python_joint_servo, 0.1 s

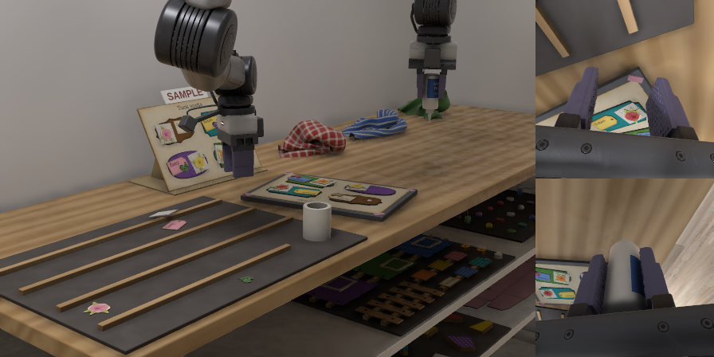R joints 17 71 -112 131 -5 -59 -13, 25 -320 184, 0 0 -100, -92 -39 0, 31. L joints 6 21 -65 94 17 -81 -63, 232 70 71, -5 3 -100, 81 -58 -6, 51. Torso joints 740. Base. Camera -656 1204 441, 57 -78 -26, -81 -59 0
right.servo_j([0.290, 1.239, -1.958, 2.279, -0.090, -1.026, -0.232])
right.gripper.move(0.031)
left.servo_j([0.112, 0.361, -1.143, 1.638, 0.292, -1.408, -1.092])
left.gripper.move(0.051)
torso.move(0.740)
base.move(0.000, 0.000, 0.000)

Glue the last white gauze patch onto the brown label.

right.servo_j([0.291, 1.239, -1.958, 2.280, -0.089, -1.028, -0.233])
right.gripper.move(0.028)
left.servo_j([0.199, 0.508, -1.173, 1.654, 0.455, -1.366, -1.375])
